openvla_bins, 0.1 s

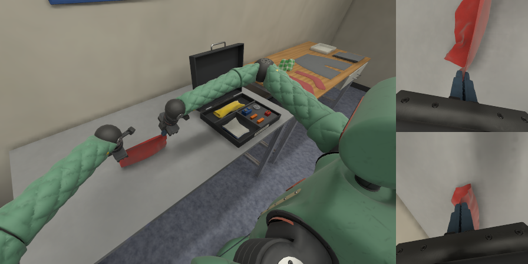R -177 6 916, -38 50 78, 57 79 -23, 1. L -353 100 807, -19 40 90, 57 79 -23, 2. Base. Camera 772, 4 -72 -69

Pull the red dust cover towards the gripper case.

132 135 129 132 126 130 2 132 135 128 131 126 130 13 128 128 128
